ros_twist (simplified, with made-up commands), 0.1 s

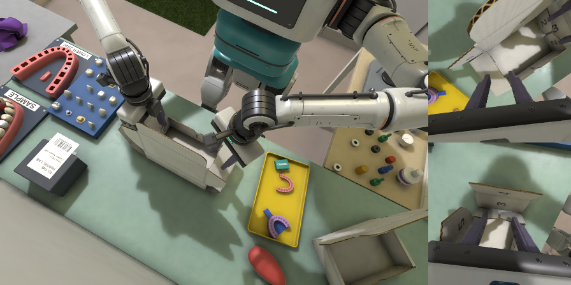R 484 -115 891, 0 12 -99, -100 -3 -1, 59. L 470 94 926, 6 -15 -99, -42 -90 11, 45. Camera 705 143 1541, -39 -13 -91, -49 87 9

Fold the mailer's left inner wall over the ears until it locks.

right_twist: {linear: {x: 0.000, y: 0.000, z: 0.000}, angular: {x: 0.00, y: 0.00, z: 0.00}}
right_gripper: {position: 0.059}
left_twist: {linear: {x: 0.015, y: 0.030, z: -0.002}, angular: {x: -0.29, y: 0.19, z: 0.58}}
left_gripper: {position: 0.045}
